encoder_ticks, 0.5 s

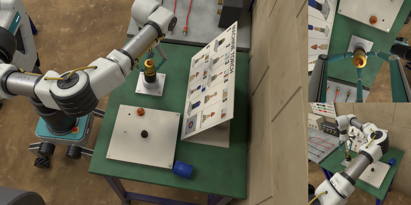R joints 110 18 -101 82 -74 86 76, 543 35 984, 0 0 -100, -97 24 0, 49, tips 0 -31 199, 27 15 199, -27 15 199. Torso joints 309. Camera 670 -634 1912, -8 47 -88, 99 13 -2
3297,2256,894,2984,1202,3026,2908,49,0,-31,199,27,15,199,-27,15,199,309

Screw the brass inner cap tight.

3257,2258,950,2978,1161,3066,2115,49,0,-31,199,27,15,199,-26,15,199,310
